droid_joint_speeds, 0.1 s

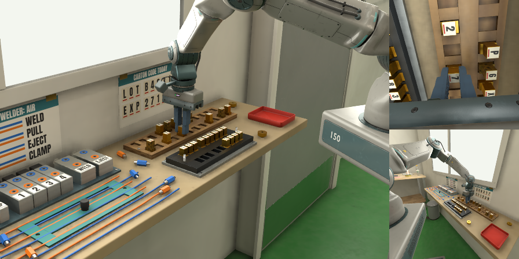R joints 25 66 -46 91 59 50 57, 387 -458 794, 0 0 -100, 48 -88 0, 15. Torso joints 546. Base. Camera 930 763 1329, -40 -84 -37, -91 42 3

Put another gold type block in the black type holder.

[-0.13, -0.28, -0.20, 0.15, -0.15, 0.18, 0.05, 1.00, 0.001, 0.000, 0.000, 0.00]
